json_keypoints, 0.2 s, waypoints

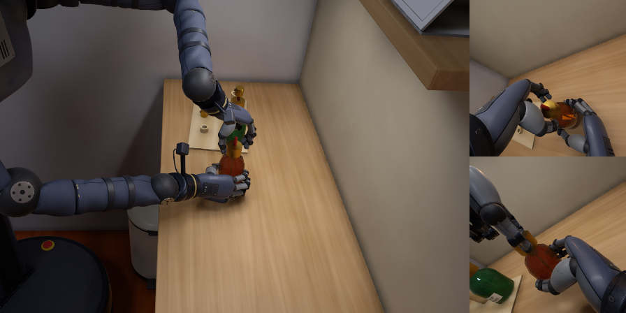R 592 244 60, -1 94 -34, 100 1 0, 59, tips 15 10 124, 21 82 125, 4 84 125, -12 84 121, -28 80 110. L 592 242 148, 1 -1 -100, -60 -80 0, 47, tips 15 -16 124, 23 -78 126, 6 -78 125, -10 -41 66, -21 -39 60. Base. Camera 843 -598 865, -21 73 -65, 92 37 11
{"right": {"points": [593.0, 131.6, 101.6, 552.3, 243.8, 60.4, 630.9, 244.8, 60.3], "thumb": [15.1, 9.6, 124.4], "index": [21.4, 82.4, 125.4], "middle": [4.3, 84.2, 125.0], "ring": [-12.4, 84.3, 121.3], "little": [-27.7, 79.5, 109.6]}, "left": {"points": [590.9, 242.7, 268.3, 571.9, 215.4, 148.3, 612.2, 268.8, 148.4], "thumb": [14.9, -15.9, 124.4], "index": [23.4, -77.8, 125.6], "middle": [6.0, -77.8, 124.9], "ring": [-9.9, -40.5, 65.9], "little": [-21.2, -38.9, 59.8]}, "base": [0.0, 0.0, 0.000]}

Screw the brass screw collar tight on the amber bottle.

{"right": {"points": [592.3, 131.7, 101.6, 559.8, 244.2, 60.3, 623.6, 244.5, 60.2], "thumb": [16.8, 48.1, 116.3], "index": [20.0, 61.9, 122.2], "middle": [4.9, 71.6, 123.1], "ring": [-12.2, 78.7, 120.7], "little": [-27.6, 79.4, 109.6]}, "left": {"points": [591.8, 242.8, 267.3, 600.2, 211.0, 147.3, 582.6, 274.4, 147.3], "thumb": [14.8, -17.0, 124.4], "index": [23.4, -76.7, 125.6], "middle": [6.0, -77.9, 124.9], "ring": [-10.0, -40.6, 65.8], "little": [-21.8, -39.8, 59.2]}, "base": [-0.2, 0.0, 0.001]}
